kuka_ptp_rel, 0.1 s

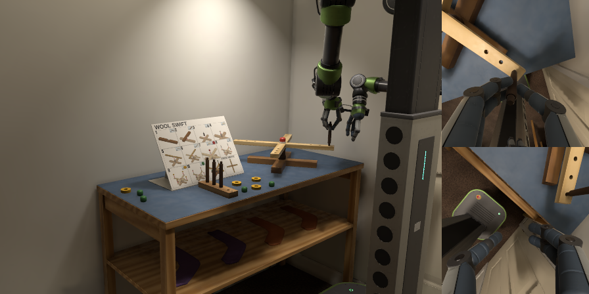R joints -9 -37 129 28 -106 54, 223 -158 1002, 21 -3 -98, 72 -67 17, 43, tips 0 -31 145, 12 30 146, -12 29 146. L joints -49 22 72 36 -80 112, 390 -231 1011, 0 3 -100, -43 -90 -3, 5, tips 0 9 146, 12 -13 147, -12 -13 147. Torso joints 838. Base. Camera -816 1487 1351, 75 -62 -21, -64 -77 0

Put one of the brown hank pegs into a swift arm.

R: GRIP(43.4)
L: PTP_REL {A1 0.00, A2 0.09, A3 -0.85, A4 0.09, A5 0.61, A6 -0.45}
L: GRIP(0.0)
